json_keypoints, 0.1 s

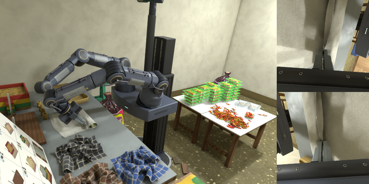R 508 -40 811, -64 -2 -77, 76 2 -64, 2. L 508 109 808, -64 -2 -77, -77 -2 64, 2. Base. Camera 837 997 1390, -57 -72 -39, -80 59 7
{"right": {"points": [585.4, -37.6, 903.0, 499.7, -40.1, 818.3, 516.7, -39.6, 804.0]}, "left": {"points": [584.4, 111.2, 900.2, 499.1, 108.7, 815.1, 516.1, 109.2, 800.9]}, "base": [0.0, 0.0, 0.000]}

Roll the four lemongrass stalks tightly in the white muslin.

{"right": {"points": [585.5, -37.6, 902.9, 499.4, -40.1, 818.5, 517.0, -39.6, 803.7]}, "left": {"points": [584.1, 111.2, 900.2, 498.5, 108.6, 815.5, 516.1, 109.2, 800.7]}, "base": [0.1, 0.0, 0.000]}
